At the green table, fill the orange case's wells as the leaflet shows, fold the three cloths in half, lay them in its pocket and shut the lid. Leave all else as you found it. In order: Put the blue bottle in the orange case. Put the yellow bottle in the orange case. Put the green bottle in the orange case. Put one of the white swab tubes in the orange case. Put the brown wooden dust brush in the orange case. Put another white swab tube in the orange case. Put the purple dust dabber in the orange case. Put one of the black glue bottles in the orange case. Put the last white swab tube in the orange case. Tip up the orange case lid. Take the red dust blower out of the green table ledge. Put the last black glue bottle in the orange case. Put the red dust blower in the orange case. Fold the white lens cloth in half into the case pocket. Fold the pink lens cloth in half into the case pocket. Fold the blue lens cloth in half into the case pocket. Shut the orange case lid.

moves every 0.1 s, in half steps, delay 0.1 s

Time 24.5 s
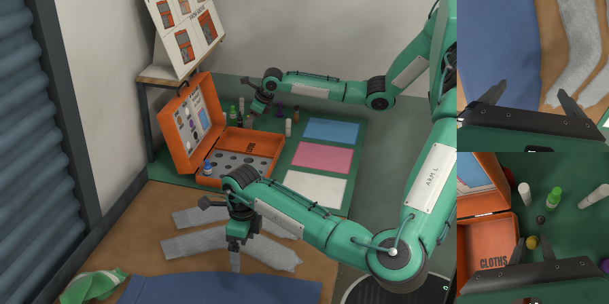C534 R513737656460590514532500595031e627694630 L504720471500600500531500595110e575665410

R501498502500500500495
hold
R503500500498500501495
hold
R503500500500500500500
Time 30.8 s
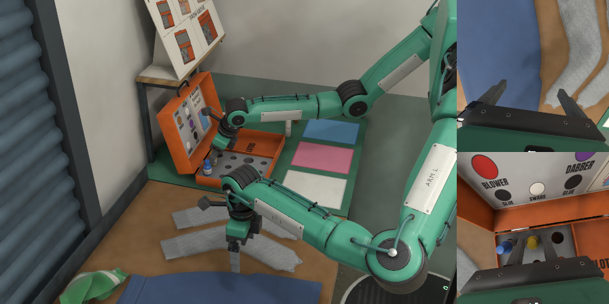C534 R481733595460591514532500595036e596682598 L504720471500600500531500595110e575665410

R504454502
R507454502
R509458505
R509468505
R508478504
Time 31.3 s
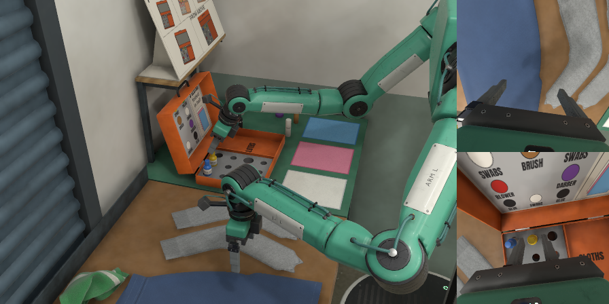C534 R482722595460591514532500595036e597682599 L504720471500600500531500595110e575665410

R507488502
hold
hold
R507496518
R514496538
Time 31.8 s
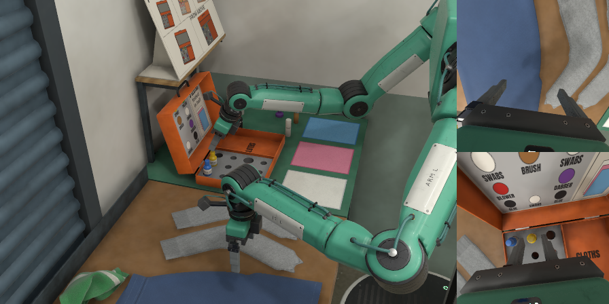C534 R483720597460591514532500595036e598683600 L504720471500600500531500595110e575665410

R523494562
R530494576
R531494584
R530494582
R530492582
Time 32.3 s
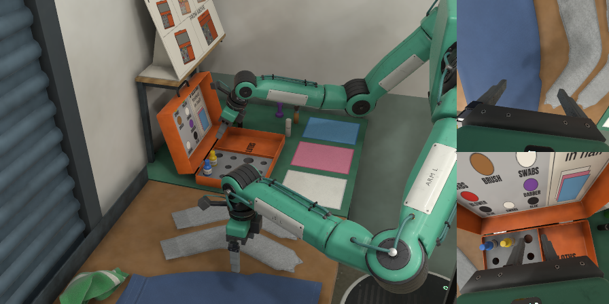C534 R489719615460591513532500595036e603686608 L504720471500600500531500595110e575665410

R531492584
R531492584
R531494584500500500503
R530494582
R527494582
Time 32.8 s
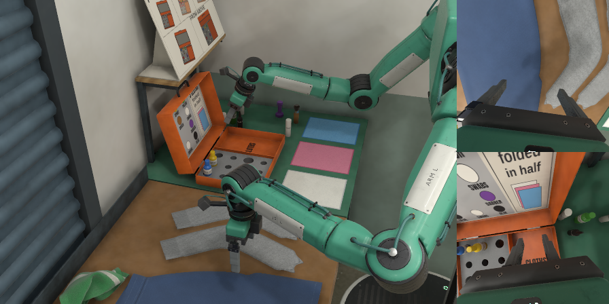C534 R497718640460591513532500595039e610688623 L504720471500600500531500595110e575665410

R523496583
R517502585
R511506588
R507508586
R505508577
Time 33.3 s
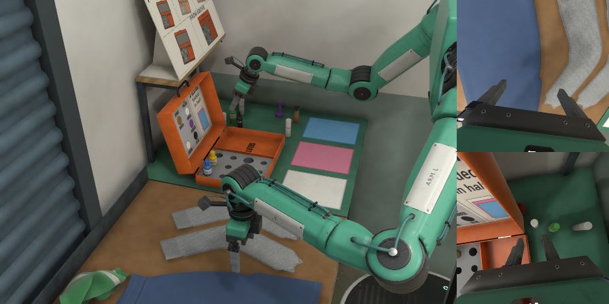C534 R500719663460591513532500595039e612684633 L504720471500600500531500595110e575665410

R504506567
R504504549
R504500536
R504500517
hold
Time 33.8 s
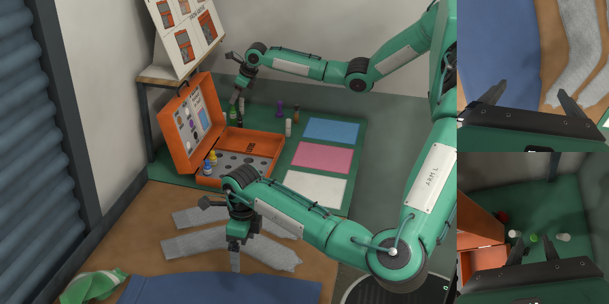C534 R500720675460591513532500595039e611680638 L504720471500600500531500595110e575665410

hold
hold
R500506500
R500518500
R498530501
R498538501
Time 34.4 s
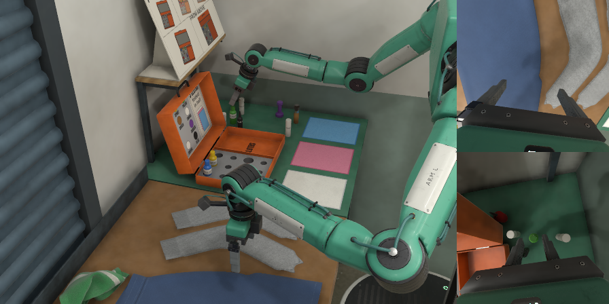C534 R500723675460591514532500595039e611680638 L504720471500600500531500595110e575665410

R498540501
R498538501500500500497
R498534501500500500497
R498530501
R501522502
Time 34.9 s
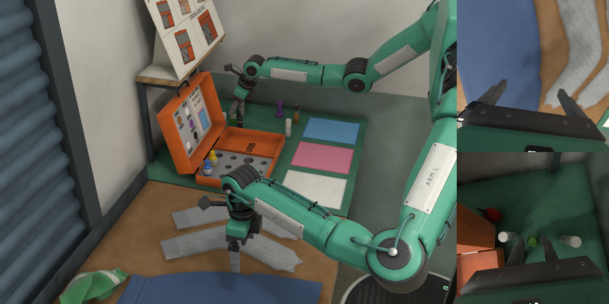C534 R499734676460591513532500595036e609680637 L504720471500600500531500595110e575665410

R501514502
hold
hold
R503498500500500500495
hold
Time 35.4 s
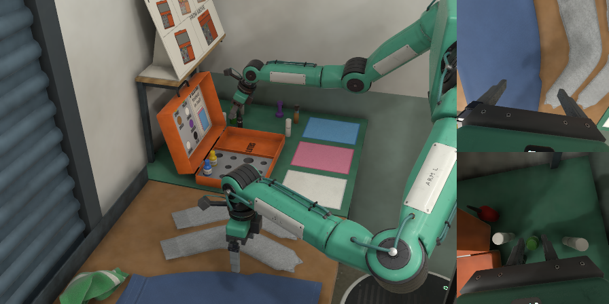C534 R498737676460591513532500595036e608679636 L504720471500600500531500595110e575665410

R502498499498500501495
hold
R503498500500500500495
hold
R503498500500500500495
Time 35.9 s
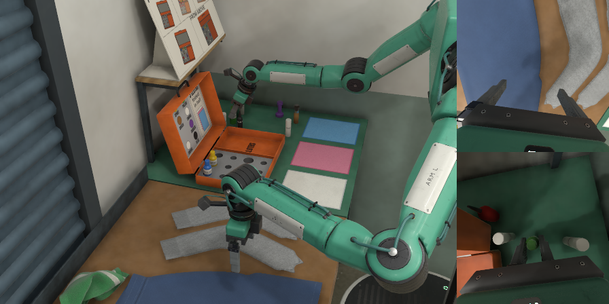C534 R498738676460591513532500595025e608679636 L504720471500600500531500595110e575665410

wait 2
R503480500
R503458500
R506436500
R506422498
R509424489
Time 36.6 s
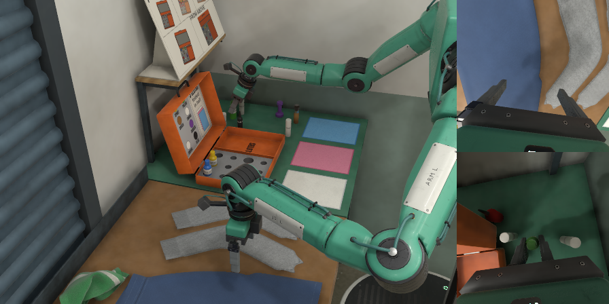C534 R499730675460591513532500595025e609680637 L504720471500600500531500595110e575665410

R512436477
R515458456
R516478435
R512492422
R508498420
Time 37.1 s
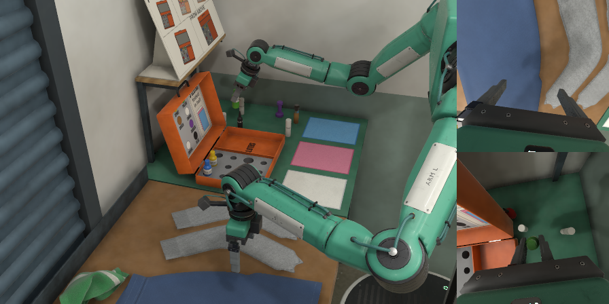C534 R502715666460591513532500595025e613683635 L504720471500600500531500595110e575665410

R496502420500500500500
R483504420
R477504420
R476506421
R476506421
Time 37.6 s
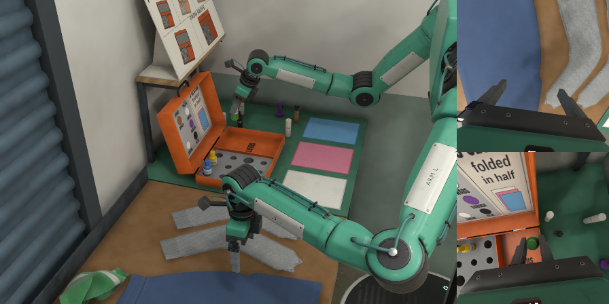C534 R500716644460591513532500595025e612688625 L504720471500600500531500595110e575665410

R476504421
R474504423
R474506423
R474512425
R475522433
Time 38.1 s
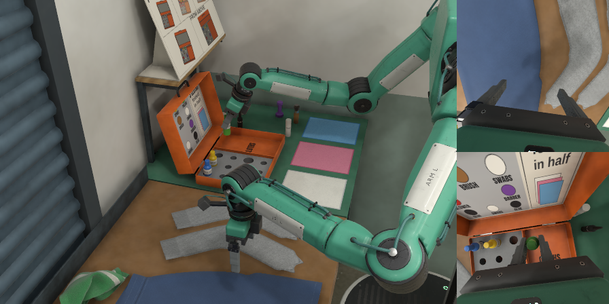C534 R492718621460591513532500595025e606687613 L504720471500600500531500595110e575665410

R476532447
R481536461
R489532481
R496524493
R502512499
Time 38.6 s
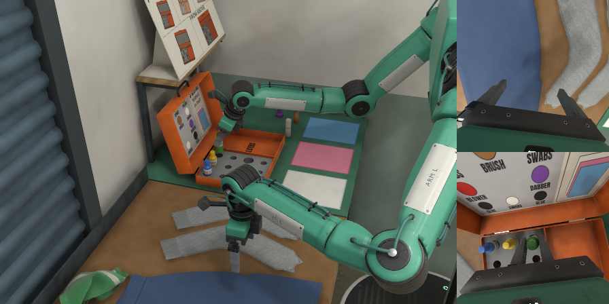C534 R486727608460591513532500595025e601685605 L504720471500600500531500595110e575665410

hold
R503498500
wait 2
R501498502
R500500503
R501502502
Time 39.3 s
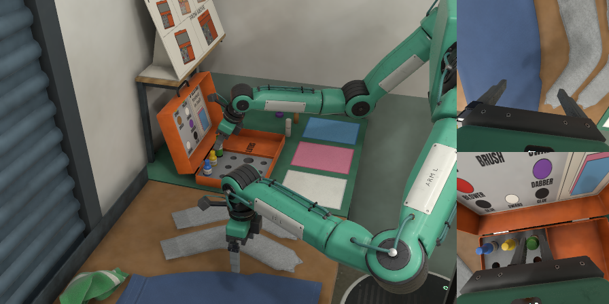C534 R486729608460591513532500595025e601685605 L504720471500600500531500595110e575665410

R503504500
R503508500
R503510500
R503510500
R504508502
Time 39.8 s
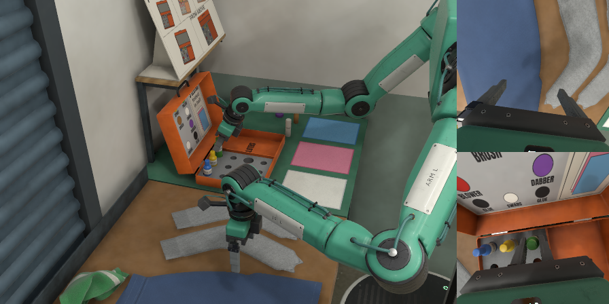C534 R485731608460591513532500595025e601685604 L504720471500600500531500595110e575665410

R504508502
R501508502
R501508502
R503508500
R503510500
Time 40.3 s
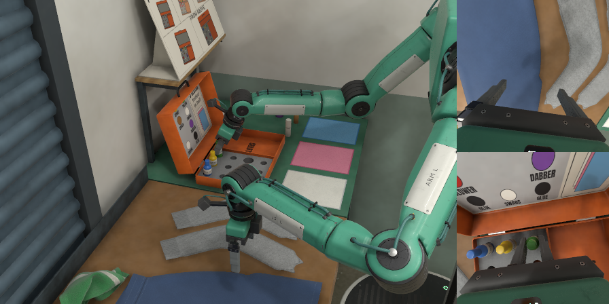C534 R485734608460591513532500595025e601685604 L504720471500600500531500595110e575665410

R503508500
R503506500
R504508502
R503498500
hold
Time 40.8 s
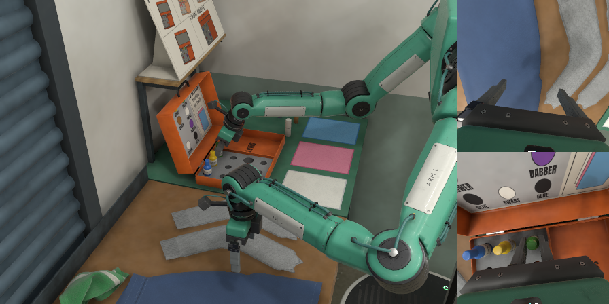C534 R485736608460590513532500595025e601685604 L504720471500600500531500595110e575665410

R501498502
hold
hold
hold
R503498500500500500511
hold
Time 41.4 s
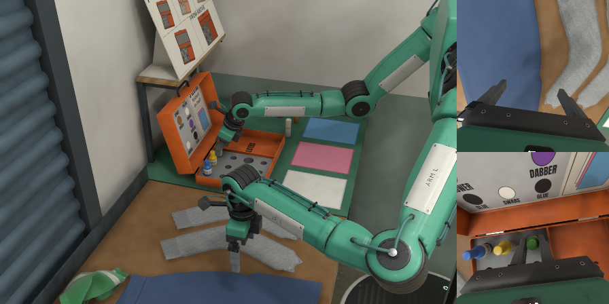C534 R485736608460591513532500595025e601685604 L504720471500600500531500595110e575665410

hold
hold
R504494502
R504486502
R503474500
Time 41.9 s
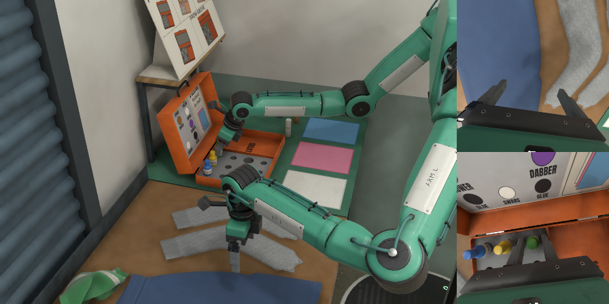C534 R486735608460591513532500595036e601685604 L504720471500600500531500595110e575665410

R501460502
R505452503
R508454504
R509462505
R509470505
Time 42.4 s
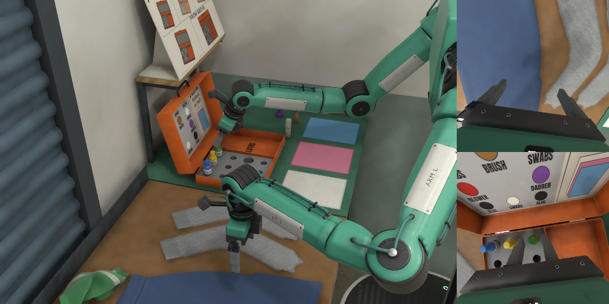C534 R487724608460591513532500595036e602685605 L504720471500600500531500595110e575665410

R508480504
R505490503
hold
hold
R503498503
R507496515500494500500
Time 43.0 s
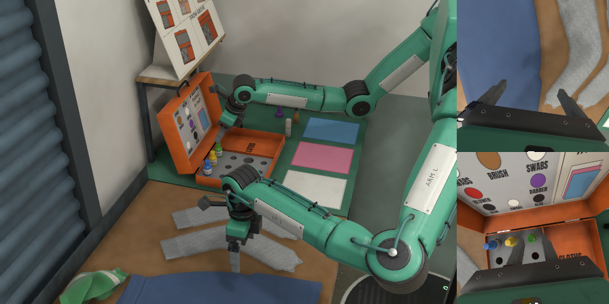C534 R487721609460591513532500595036e602686606 L504720471500600500531500595110e575665410

R512494529500488500500
R517492548501482502500
R522490560500476503497
R526490565498472501500
R527490566498472501500
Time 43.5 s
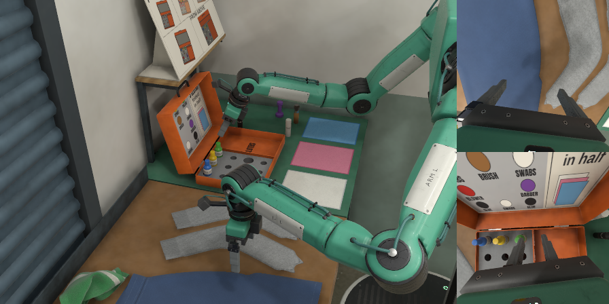C534 R490720618458590508519500598035e606687613 L504720471500600500531500595110e575665410

R524490566500474500500
R523488564501474502500
R523488564500474503500
R524492566498474501500
R517496567498474501500
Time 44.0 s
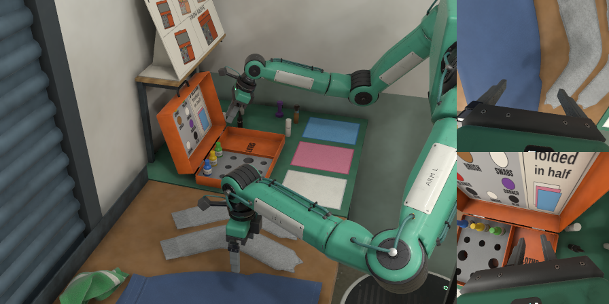C534 R496718636456590497493500600033e612686628 L504720471500600500531500595110e575665410

R507502567500474503500
R494508570500474503500
R484512568500474503500
R482514562500476503500
R484512555500480503500
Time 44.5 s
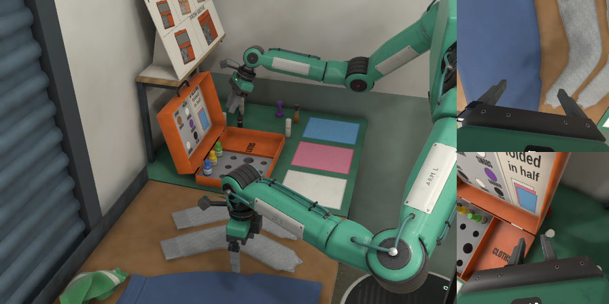C534 R496719655457589485468500595033e609679639 L504720471500600500531500595110e575665410

R489508540500484503500
R495504528500490503500
R499502514500496500500
hold
hold
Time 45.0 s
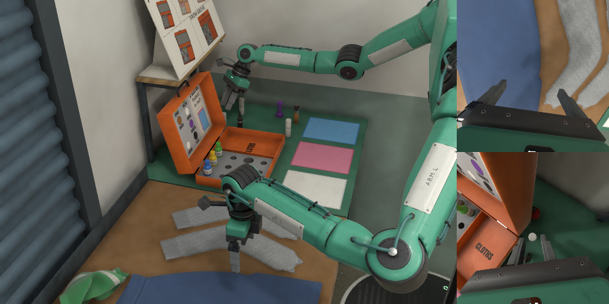C534 R492722665458588479456500590033e603670643 L504720471500600500531500595110e575665410

hold
hold
R502504499
R500510497
R497518497
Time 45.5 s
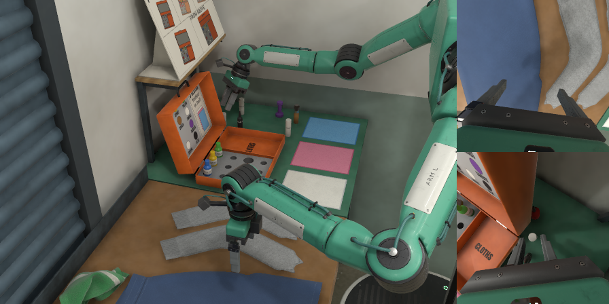C534 R492723665458588479456500590033e602670642 L504720471500600500531500595110e575665410

R496524495
R496526495
R496526495
R496524495
R499520496
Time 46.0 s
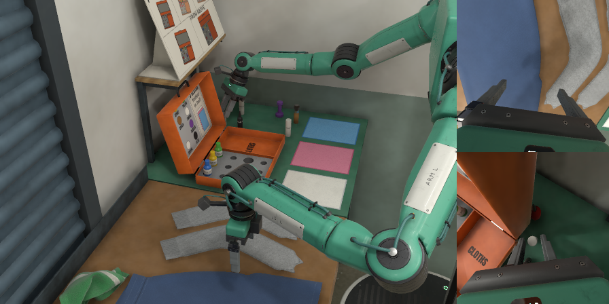C534 R490730663458588479456500590033e599668640 L504720471500600500531500595110e575665410

R500514497501498502500
R500508497
R502502499
hold
hold
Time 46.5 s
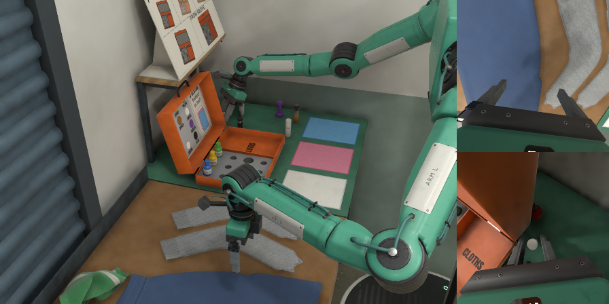C534 R489734663458588479455499589033e597667639 L504720471500600500531500595110e575665410

R504498499500500500495
hold
R503498500498500501495
hold
R504496499500502500495
R504496499
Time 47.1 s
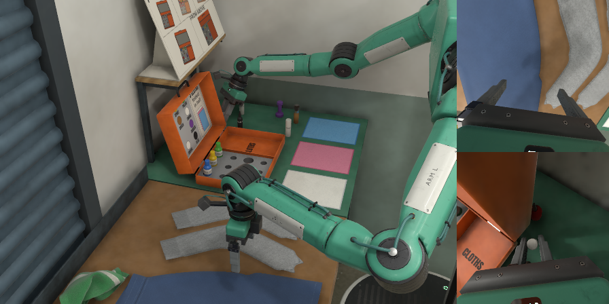C534 R489734663457588479455500589024e597667639 L504720471500600500531500595110e575665410

R504498502500500500495
R503498500
R504498499500500500495
R504496499
hold
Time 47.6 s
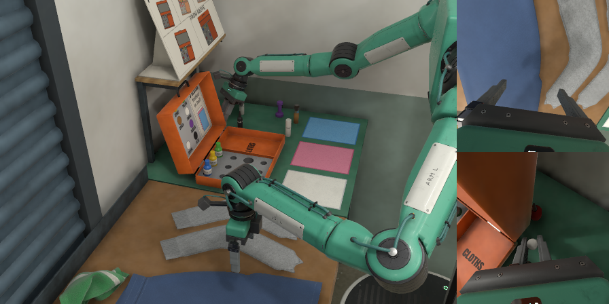C534 R489734663458588479456500590020e597667639 L504720471500600500531500595110e575665410

hold
hold
R503480500
R503458500
R506436500
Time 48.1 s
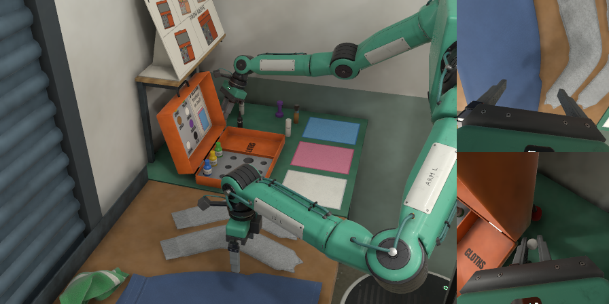C534 R489731663458588479456500590020e598667639 L504720471500600500531500595110e575665410

R511422501
R514422498
R518436493500504500500
R524460485500514500500
R531480474498524501500
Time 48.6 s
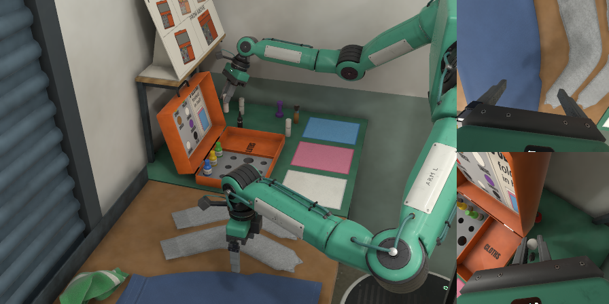C534 R492713662457588481458499591020e604671643 L504720471500600500531500595110e575665410

R535492470498526501500
R535496468500528500500
R534498463500528500500
R531500459500526500500
R517500449500522500500
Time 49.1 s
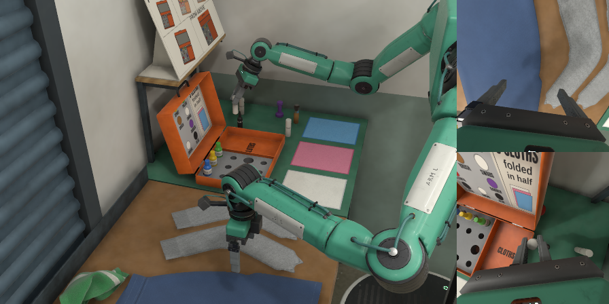C534 R501711653453588493483499599020e615683640 L504720471500600500531500595110e575665410

R503502435500518500500
R494504427499516498500
R488504421500514500500
R486502418500514500500
R487502419500514500500
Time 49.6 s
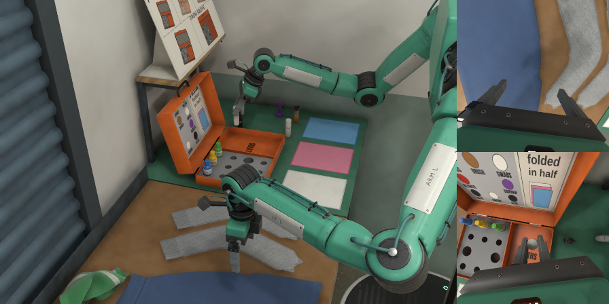C534 R501712634453588500500499600020e617689629 L504720471500600500531500595110e575665410

R489502418500514500500
R489502418498514501500
R487502419498514501500
R488502421500514500500
R487502419500516500500
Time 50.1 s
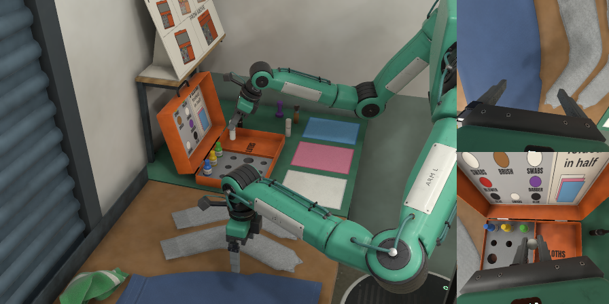C534 R497713611453588506514500599020e613692614 L504720471500600500531500595110e574665410

R487502419500516500500
R488502421500514500500
R488504421501514502500
R485510423501512502500
R483518430500510500500
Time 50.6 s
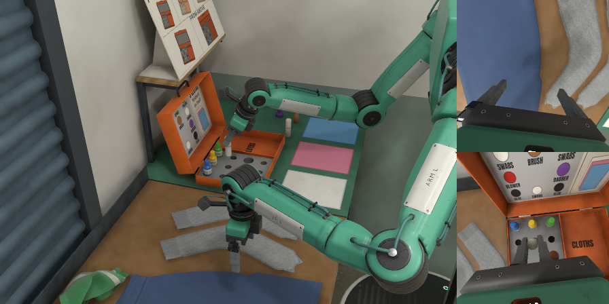C534 R493715589455588514528500596020e608691598 L504720471500600500531500595110e574665410

R483528446
R486536462
R493536480498500501500
R499528493
R502514499
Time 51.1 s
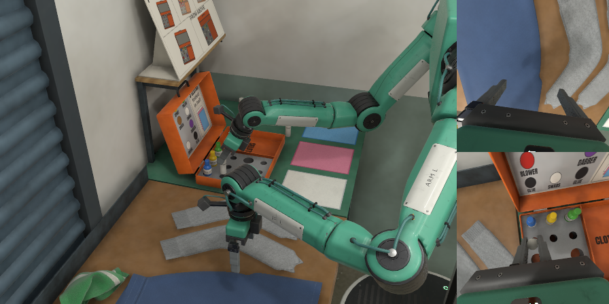C534 R489724577455588515532500595020e605688589 L504720471500600500531500595110e574665410

hold
hold
hold
R501498502
R498500501
R501504502
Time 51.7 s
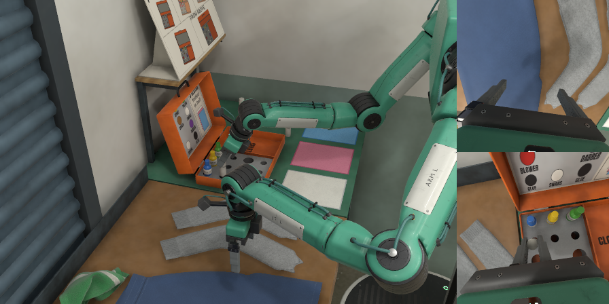C534 R489725577455588515531500595020e605689589 L504720471500600500531500595110e574665410

R501508502
R503510500
R503508500
R504510502
R503508503
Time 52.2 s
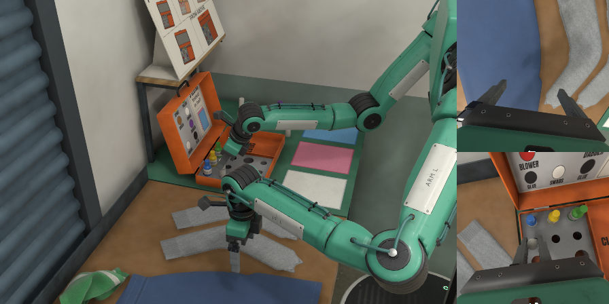C534 R489728577455588515531500595020e605689589 L504720471500600500531500595110e574665410

R501508502
R503510500
R503510500
R503508500
R503508500
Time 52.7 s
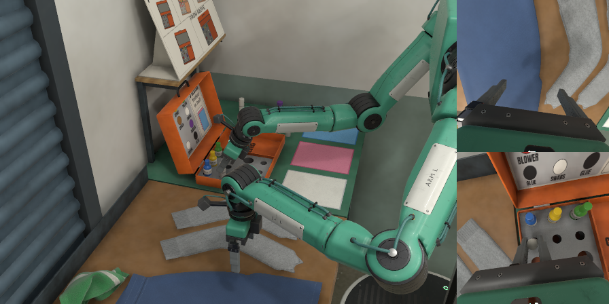C534 R489731577455588515532500595020e605689589 L504720471500600500531500595110e574665410

R503508500
R503508503
R503498500
hold
R501498502
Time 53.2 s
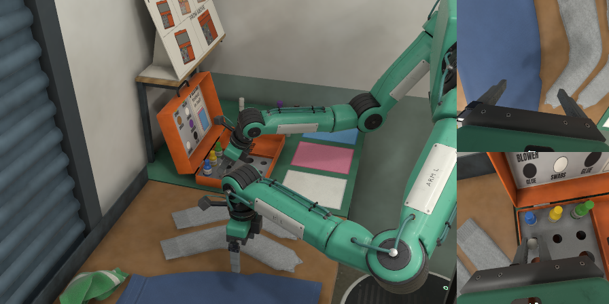C534 R489732577455588515532500595020e605689589 L504720471500600500531500595110e574665410

hold
hold
hold
R503498503500500500510
hold
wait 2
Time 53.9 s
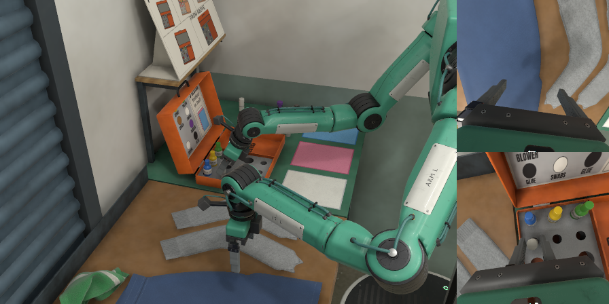C534 R489732577455588515531500595030e605689589 L504720471500600500531500595110e574665410

R503494500
R503484500
R503474500
R507464502
R510462502
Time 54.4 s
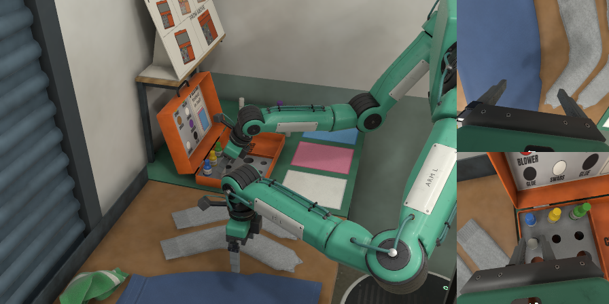C534 R489729577455588515531500595030e605689589 L504720471500600500531500595110e574665410

R512466505
R512470505
R511478504
R510486502
R507492502
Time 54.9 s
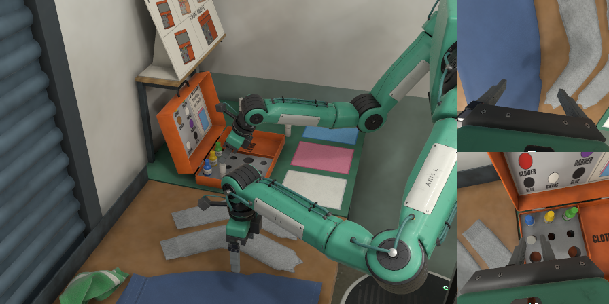C534 R491721578455588515531500595030e606690589 L504720471500600500531500595110e574665410

hold
hold
R510500512
R521498524500502500500
R530498535
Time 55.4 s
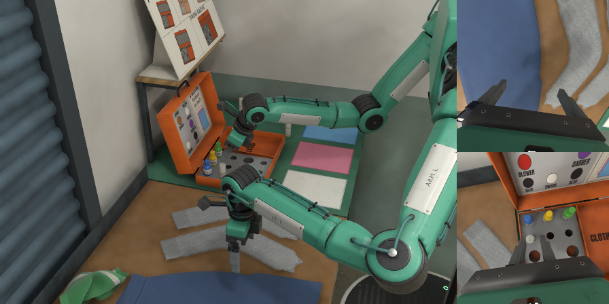C534 R492720579455588515531500595030e607690590 L504720471500600500531500595110e574665410

R536498543500502500500
R545498556500502500500
R553500566499504498500
R556500570
R556500570500502500500
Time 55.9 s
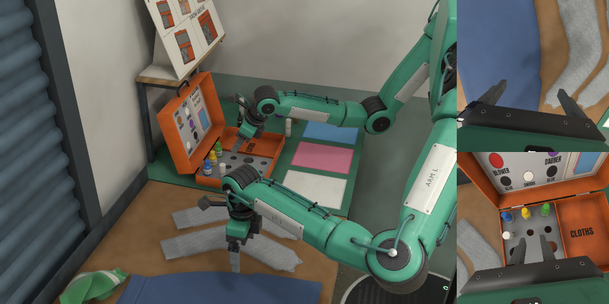C534 R503720592456588516534500594030e616696597 L504720471500600500531500595110e574665410

R558500572502504499500
R555500569500504497500
R555500569
R556500570499504498500e544510544
R558498572
